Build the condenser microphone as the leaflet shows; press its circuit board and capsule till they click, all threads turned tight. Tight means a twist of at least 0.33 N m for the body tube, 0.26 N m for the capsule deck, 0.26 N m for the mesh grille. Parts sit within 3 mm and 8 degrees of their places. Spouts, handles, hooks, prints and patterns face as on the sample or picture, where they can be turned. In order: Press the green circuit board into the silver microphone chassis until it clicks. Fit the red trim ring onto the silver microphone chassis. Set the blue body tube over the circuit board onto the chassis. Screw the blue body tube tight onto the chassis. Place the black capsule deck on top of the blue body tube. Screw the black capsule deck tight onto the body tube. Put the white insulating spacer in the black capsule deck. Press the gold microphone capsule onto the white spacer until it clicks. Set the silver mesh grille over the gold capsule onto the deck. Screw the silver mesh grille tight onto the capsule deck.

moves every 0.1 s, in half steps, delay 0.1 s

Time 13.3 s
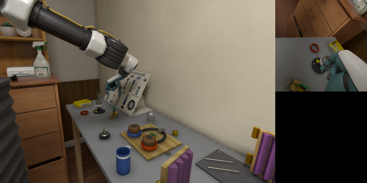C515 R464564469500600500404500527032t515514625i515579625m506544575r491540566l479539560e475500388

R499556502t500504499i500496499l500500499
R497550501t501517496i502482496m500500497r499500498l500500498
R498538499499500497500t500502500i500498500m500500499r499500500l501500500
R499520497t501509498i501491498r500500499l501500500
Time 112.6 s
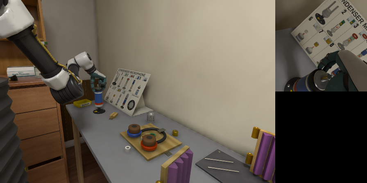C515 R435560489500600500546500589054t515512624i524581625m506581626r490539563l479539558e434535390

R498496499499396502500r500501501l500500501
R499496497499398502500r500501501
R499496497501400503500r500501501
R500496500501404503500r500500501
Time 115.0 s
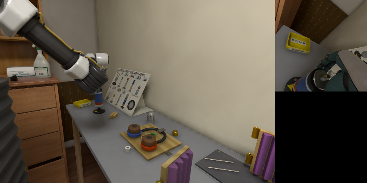C515 R435560489500600500469500595045t515517624i524577625m506577625r490540563l479539557e455525388

R498496499500610500500i499492499r500500497l500500498
R498496499501612498500
R497496498499612497500r500501497l500501498
R497496498498614499500
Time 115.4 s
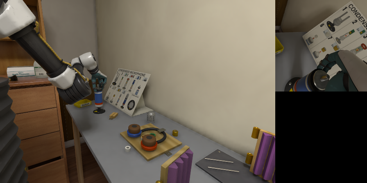C515 R435560489499600500533500594045t515517624i524576625m507577625r491540560l479540554e437535389

R498496499498612499500
R498496499498612499500r499501499l500501498
R497496498498612499500
R497494498498608499500
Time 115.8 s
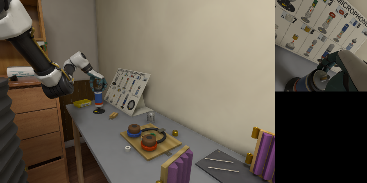C515 R435560489499600501594500535045t514516624i524576625m507576625r490541557l479541552e417532401

R497494498498600499500r500501499
R497494498498584499500
R497494498498564499500
R497494498499542502500
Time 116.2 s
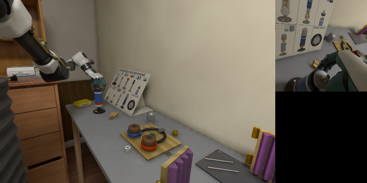C515 R435560489500600501594500467045t513516624i524576625m506576625r490542556l478542551e408518416

hold
R498494496499506502500t505515498r500501500
hold
hold
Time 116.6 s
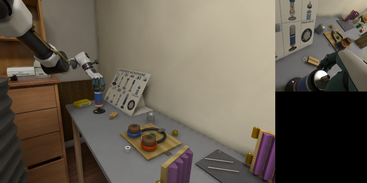C515 R435560489500600501586500450045t514516624i524576625m506576625r490542556l478542551e406513420

R498494499500496500500t503512499i499494500m500494499
R498496499500490500500t501505500i500498500m500498500
R497496498497474501500t500499500i500501500m500501500
R497496498497454501500t500497500i500503500m500503500
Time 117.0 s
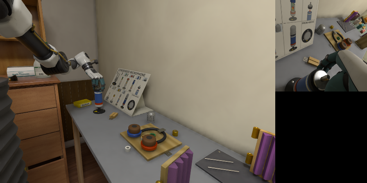C515 R435560489501600501588500452046t515516624i524576626m506577625r490543556l478542551e407514420

R497496498499430502500t499496500i500504500m500504500
R498498496499410502500
R499496494500396500500r500499501l500500501
R499496494500390500500t500500499r500498503l500499504
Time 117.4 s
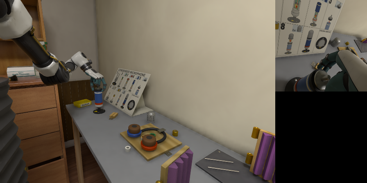C515 R435560489500600500600500495053t514512625i524580626m506580625r490543556l478542551e410525410

R499496497500386500500t501501500r500497504l501497504
R498496499500384500500r500499506l500499504
R498496499500386500500r500499505
R497496498500388500500r500499503l500500502
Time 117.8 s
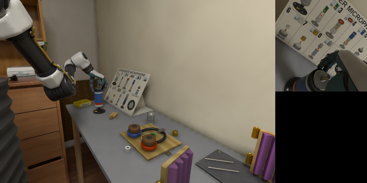C515 R435560489500600499574500568053t515512624i524580626m506581625r490540561l478539555e424535395

R498496499502388501500r500500502
R498494499501386503500r500500502l500500502
R498494499499394502500l500500502
R498494499499400502500r500500502
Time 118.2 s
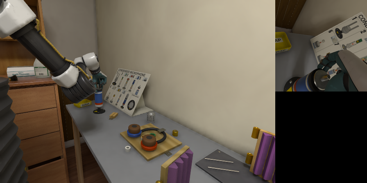C515 R435560488501600500504500600053t515513625i524580626m506581625r490540564l478539557e447531387

R498498499499406502500l501500501
R500496500499408502500l501500501
R500494500498410503500
R500494500498410503500
